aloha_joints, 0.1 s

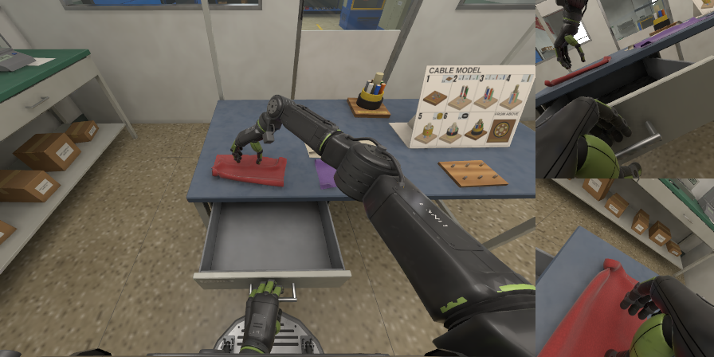R joints 79 -4 -75 31 101 -64 -54, 612 70 849, 0 1 -100, 17 99 1, 55, tips 15 12 125, 21 82 126, 4 82 126, -13 83 122, -28 84 109. L joints -12 25 -79 124 -67 -70 89, 204 -29 717, 40 -31 -86, -90 0 -43, 34, tips 15 -22 124, 21 -71 126, 4 -72 125, -13 -72 121, -27 -73 109. Torso joints 353. Base. Head 0 48. Camera 100 1 1320, 67 0 -74, 0 -100 0
[-0.216, 0.430, -1.384, 2.156, -1.172, -1.214, 1.553, 0.36, 0.015, -0.022, 0.124, 0.021, -0.071, 0.126, 0.004, -0.072, 0.125, -0.013, -0.072, 0.121, -0.027, -0.073, 0.109, 1.385, -0.061, -1.307, 0.534, 1.756, -1.124, -0.950, 0.57, 0.015, 0.012, 0.125, 0.021, 0.082, 0.126, 0.004, 0.082, 0.126, -0.013, 0.083, 0.122, -0.028, 0.084, 0.109, 0.353, 0.000, 0.000, 0.000, 0.001, 0.837]

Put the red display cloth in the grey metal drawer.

[-0.215, 0.437, -1.385, 2.158, -1.176, -1.208, 1.560, 0.38, 0.015, -0.019, 0.124, 0.021, -0.074, 0.126, 0.004, -0.074, 0.125, -0.013, -0.075, 0.121, -0.027, -0.076, 0.109, 1.385, -0.061, -1.307, 0.534, 1.756, -1.124, -0.950, 0.57, 0.015, 0.012, 0.125, 0.021, 0.082, 0.126, 0.004, 0.081, 0.126, -0.013, 0.083, 0.122, -0.028, 0.084, 0.109, 0.353, 0.000, 0.000, 0.000, 0.002, 0.837]
